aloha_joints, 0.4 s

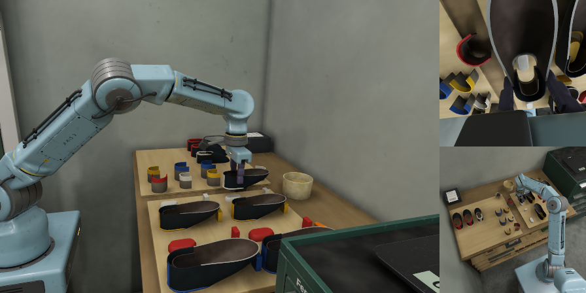R joints 27 43 43 75 -55 87 -9, 648 -43 96, -1 0 -100, 0 -100 0, 46. Torso joints 344. Camera 357 -820 416, 29 92 -28, 96 -29 3
[0.477, 0.757, 0.754, 1.308, -0.961, 1.522, -0.156, 0.64, 0.344]

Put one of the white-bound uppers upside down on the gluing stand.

[0.475, 0.782, 0.743, 1.357, -0.954, 1.439, -0.092, 0.59, 0.344]
